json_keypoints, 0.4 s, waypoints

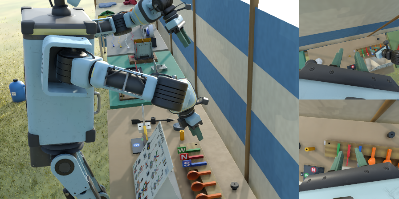R 463 -191 861, 35 4 -94, 14 -99 1, 36. L 539 74 1175, 40 -30 -87, -59 -81 1, 36. Base. Camera -75 -1459 1644, 24 88 -41, 95 -30 -7
{"right": {"points": [421.0, -196.2, 973.5, 459.0, -163.1, 861.1, 467.0, -218.7, 861.4]}, "left": {"points": [491.1, 109.3, 1278.9, 522.3, 50.9, 1175.0, 555.1, 96.3, 1174.4]}, "base": [0.0, 0.0, 0.000]}

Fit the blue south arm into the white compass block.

{"right": {"points": [432.2, -233.8, 924.3, 478.2, -212.7, 811.9, 470.4, -268.4, 812.3]}, "left": {"points": [491.3, 109.3, 1278.7, 522.4, 50.9, 1174.8, 555.3, 96.3, 1174.2]}}
